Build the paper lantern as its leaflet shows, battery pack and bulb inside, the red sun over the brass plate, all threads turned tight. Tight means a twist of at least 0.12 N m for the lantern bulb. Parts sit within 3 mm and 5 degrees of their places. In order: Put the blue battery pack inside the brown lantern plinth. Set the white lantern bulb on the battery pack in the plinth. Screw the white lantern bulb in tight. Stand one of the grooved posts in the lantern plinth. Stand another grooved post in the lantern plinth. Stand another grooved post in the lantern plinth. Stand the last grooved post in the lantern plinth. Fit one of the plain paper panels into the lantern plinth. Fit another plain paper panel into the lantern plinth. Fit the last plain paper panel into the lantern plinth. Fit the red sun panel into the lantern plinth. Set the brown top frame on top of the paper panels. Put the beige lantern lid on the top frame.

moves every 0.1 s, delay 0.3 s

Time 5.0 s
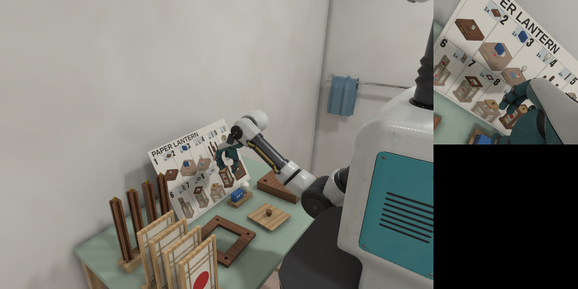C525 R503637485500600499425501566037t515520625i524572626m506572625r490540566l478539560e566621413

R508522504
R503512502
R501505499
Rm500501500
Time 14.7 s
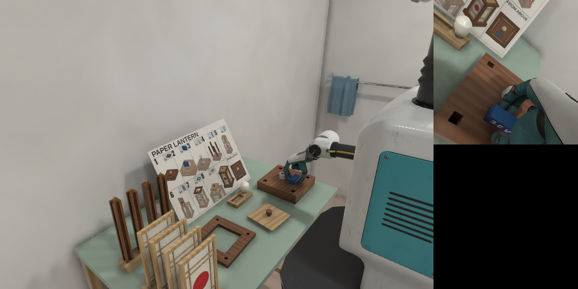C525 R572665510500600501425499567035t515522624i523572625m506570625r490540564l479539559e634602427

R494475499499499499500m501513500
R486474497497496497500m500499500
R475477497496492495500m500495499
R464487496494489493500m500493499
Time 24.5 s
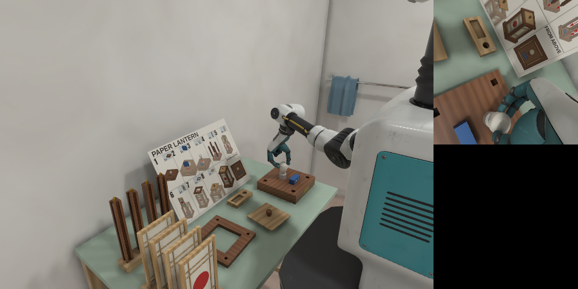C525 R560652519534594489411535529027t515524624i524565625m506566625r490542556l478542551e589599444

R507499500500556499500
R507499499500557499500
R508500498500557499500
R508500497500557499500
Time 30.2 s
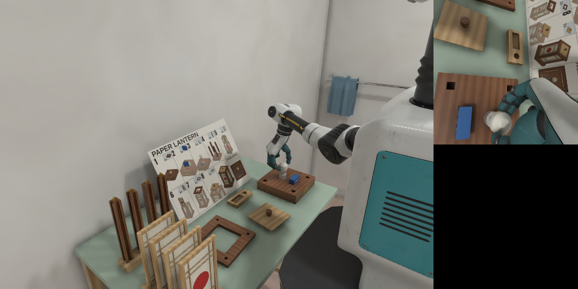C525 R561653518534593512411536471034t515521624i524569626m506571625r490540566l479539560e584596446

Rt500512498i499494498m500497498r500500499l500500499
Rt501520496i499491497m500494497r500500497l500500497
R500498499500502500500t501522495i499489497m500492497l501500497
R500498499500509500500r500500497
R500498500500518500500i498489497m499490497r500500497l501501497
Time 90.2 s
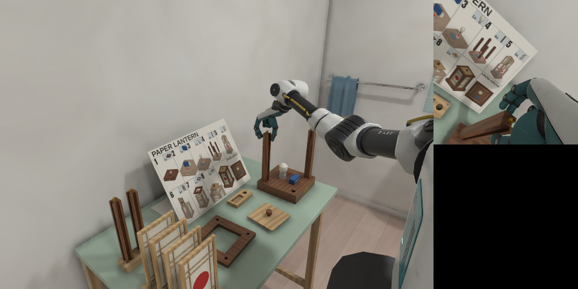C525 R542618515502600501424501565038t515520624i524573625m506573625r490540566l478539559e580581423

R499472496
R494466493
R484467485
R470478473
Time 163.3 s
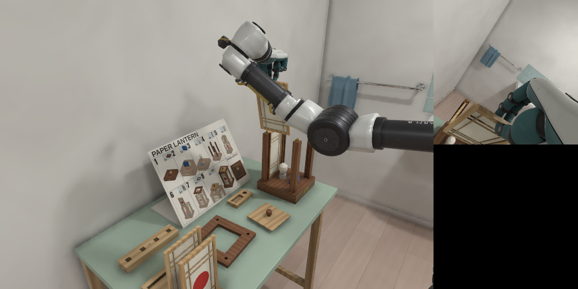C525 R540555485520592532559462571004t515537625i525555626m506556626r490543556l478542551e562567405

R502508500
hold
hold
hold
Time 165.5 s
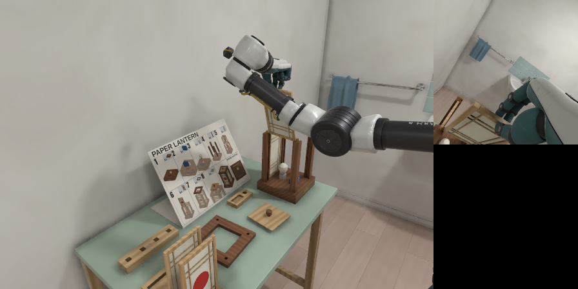C525 R543563488523592530564462566004t516537625i524555626m506556626r490543556l478542551e565569408

R502497505497500501500
R502498503
hold
R501498498500500500500
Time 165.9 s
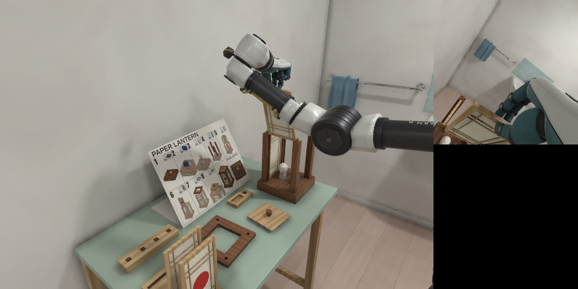C525 R543563489523593528561464570004t516537625i524555626m506556626r490543556l478542551e565568408

hold
hold
R504497503498501501500
R508495508495501503500
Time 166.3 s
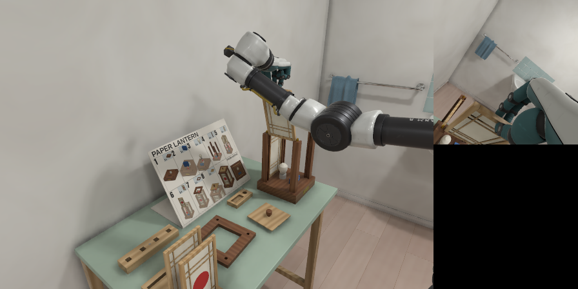C525 R543563490522594526562466571004t516537625i524555626m506556626r490543556l478542551e565566409

R514494515492501506500
R519495520490501509500
R522498523489501510500
R522503522490500510500
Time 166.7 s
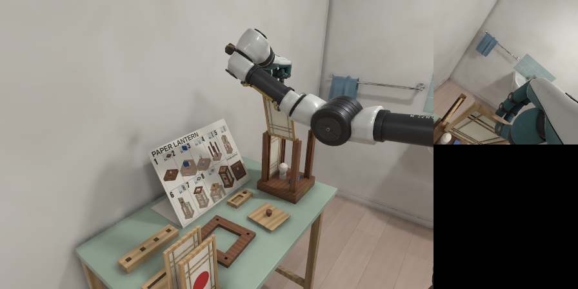C525 R545562492520595522563470571004t516537625i524555626m506556626r490543556l478542551e565563409

R517513516492500509500
R513523511494500507500
R508535506496500504500
R505544502
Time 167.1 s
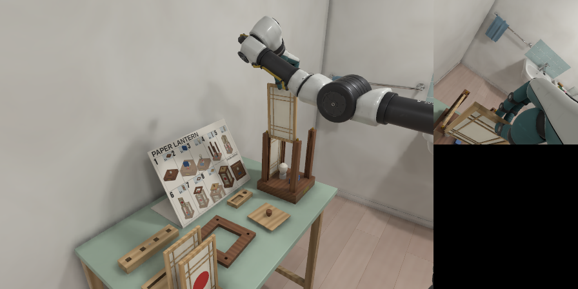C525 R552564501508599508567489574004t516537625i524555626m506556626r490543556l478542551e569551414

R503553499
R502556498500500500500
R502558498
R502556498
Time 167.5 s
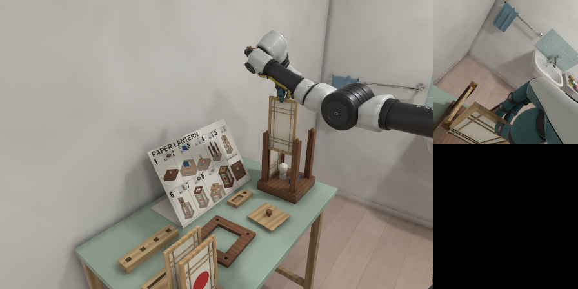C525 R554579504503600503567496574004t516537625i524555626m506556626r490543556l478542551e573557418

R502552497t502511496
R501544497
R501531497
R501520498
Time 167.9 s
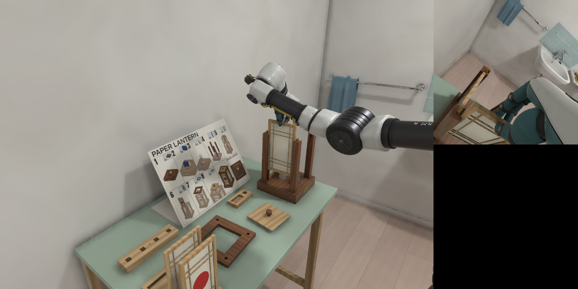C525 R554602504503600503567496574004t516537625i524555626m506556626r490543556l478542551e579573418

R502509498
hold
hold
hold
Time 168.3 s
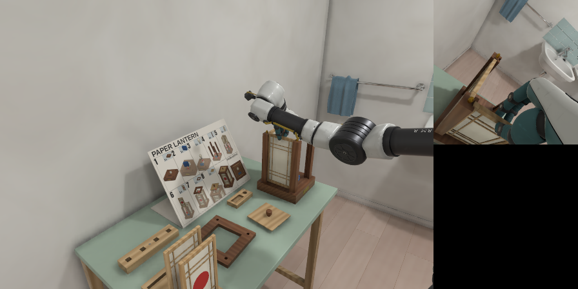C525 R554614504503600503567496574004t516537624i524555626m506556626r490543556l478542551e581580417

hold
Rt501505499i499497499m500498500
Rt501500500i500499500m500499500
Rt500498500i500502500m500502500
Rt500496500i500504500m500504500
Rt500491499i501512499m500510499r500499502l500499502
Ri500510499r501496503l501497503
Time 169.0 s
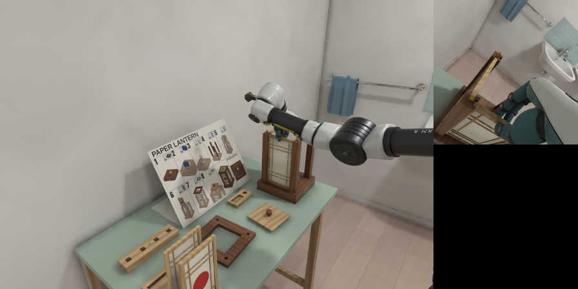C525 R554614504503600503567496574005t516536625i524556626m506556626r490543556l478542551e581580417

Rt500496500i499506500m500505500r500499505l501498505
Ri499501500r500499503
Rr500500506
Rl500500502
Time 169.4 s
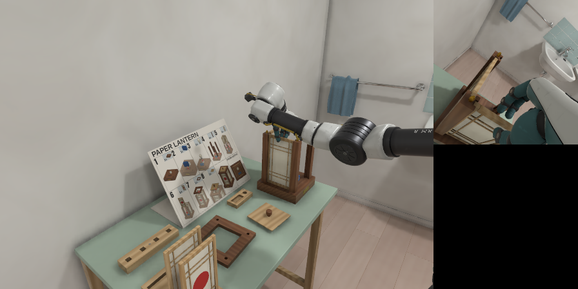C525 R554614504503600503567496574023t516528624i524566625m506565625r490541558l478539553e581580417

Rr500500505
Rt499500500r500500502l500500502
R501496498
R501493498l500500502
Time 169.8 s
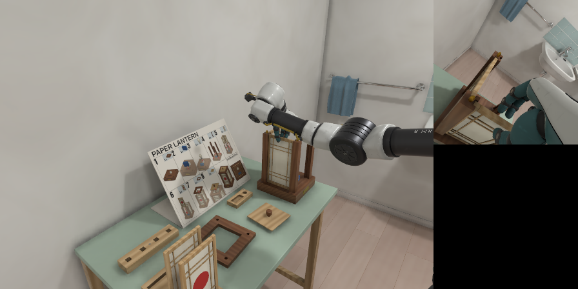C525 R554614504503600503567496574023t516528625i524566626m506565626r490540564l479539557e581580417

R501486497
R502478497
R498473493500498500500
R492474483500494500500l501500500
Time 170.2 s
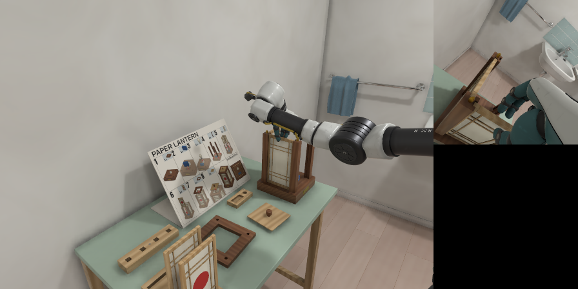C525 R554613504503600503567496574023t515528625i524566626m506565626r490540566l478539559e581580417

R482481470500489500500
R475491459499486500500
R470499452499483501500
R467504449499481501500
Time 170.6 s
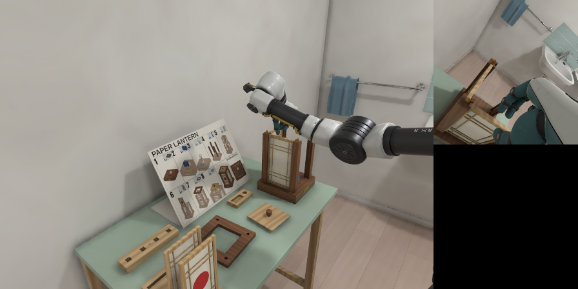C525 R552604500503600503563496577023t515528625i524566626m506565626r490540566l479539560e581579417

R466507447499480500500
R466508447499481500500
R466508448499481500500
R466507448499481500500
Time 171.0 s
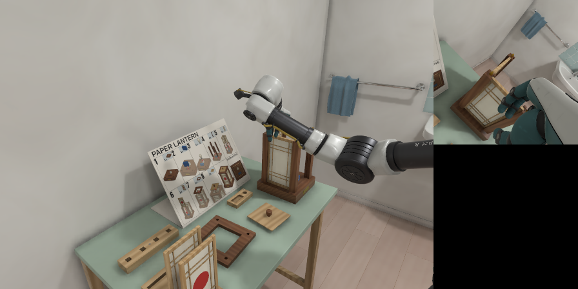C525 R540604483501600503544496590023t515528625i524566626m506565626r490540566l479539559e584591412

R466506448499481500500
R466505447499481501500
R466505447499480501500
R465504447499480500500
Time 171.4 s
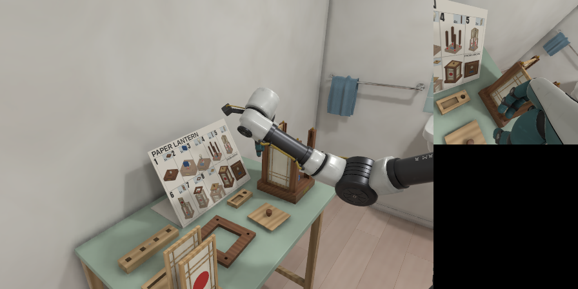C525 R526608463501600503520497598023t515528625i524566626m506565626r490540566l479539559e581601402

R465503447499480500500
R465502447499480500500
R466502447499480500500
R466500448499481500500
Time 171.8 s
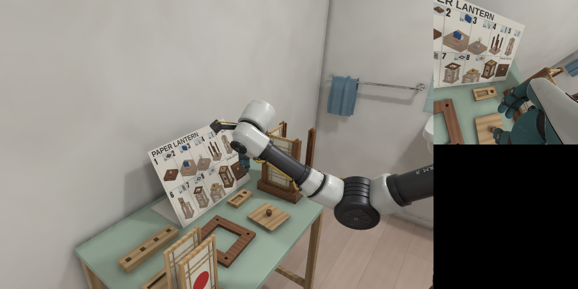C525 R512610443500600502493498600023t515528625i524566626m506565626r490540566l479539559e574607389

R465499447499481501500
R465499447499481500500
R465500446500480500500
R465500447500480500500
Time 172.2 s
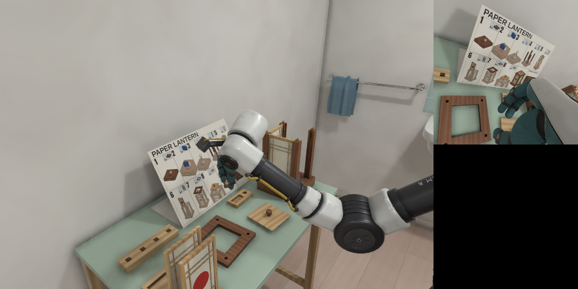C525 R499611423500600501468499595023t515528625i524566626m506565626r490540566l479539559e567609374

R466500447499480501500
R467500450499481500500
R470502454499483500500
R475503460500486500500
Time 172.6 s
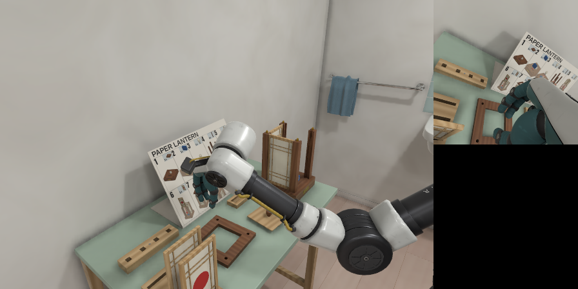C525 R484612402500600501444500583023t515528625i524566626m506565626r490540566l479539559e562606359

R482505471500490501500
R489505482500494501500
R495504491500496501500
hold
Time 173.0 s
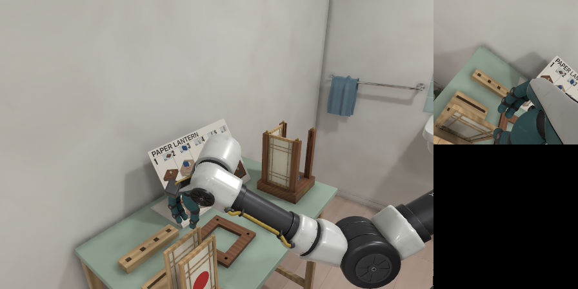C525 R473614386501600500427501569023t515528625i524566626m506565626r490540566l479539559e558602348

R501500498
hold
hold
R501500499500501500500
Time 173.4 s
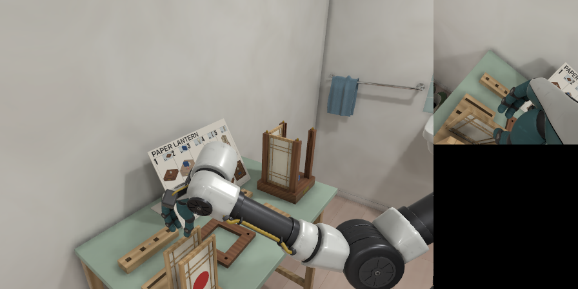C525 R471615383500600500424500565023t515528625i524566626m506565626r490540566l479539559e558602346

R501502499
R501506499
R502510499
R502513499
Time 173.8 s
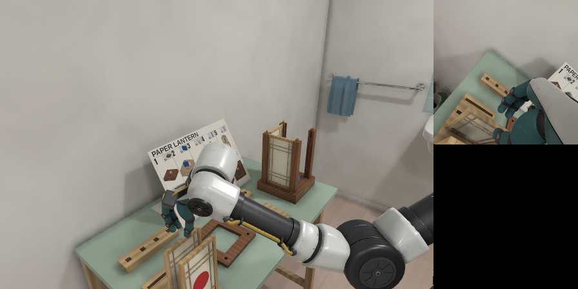C525 R471616383500600500425500566023t515528625i524566626m506565626r490540566l479539559e558602346

R501513499t500505500i500494500m500494500
R501509499
R501506499t500505500i500494500m500494500
Rt500505500i500494500m500494500
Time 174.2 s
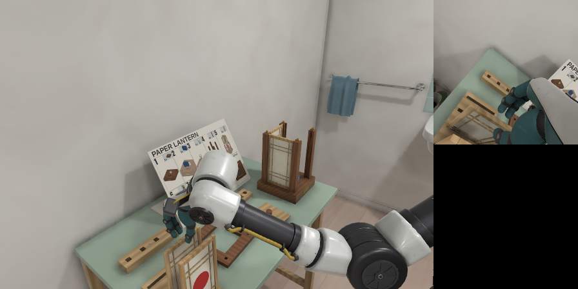C525 R471621383500600500425500566022t515528625i524566626m506565626r490540566l479539559e559604346

Rt500505500i500494500m500494500
Rt500505500i500494500m500494500
Rt500501499i500495499m500498499
Rt501506498i499498499m500497498
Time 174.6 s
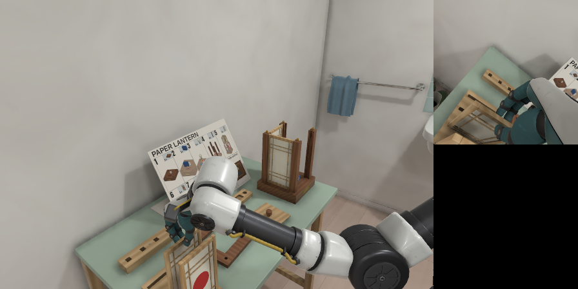C525 R471623383500600500425500566008t515534625i524558626m506557626r490540566l479539559e560605346

Rt501511496i499497498m500496497r500500497l500500498
Rt501514495i499496498m500495497
Rt501513496i499495498r500500497l501500497
Ri499494498r500500497l501501497
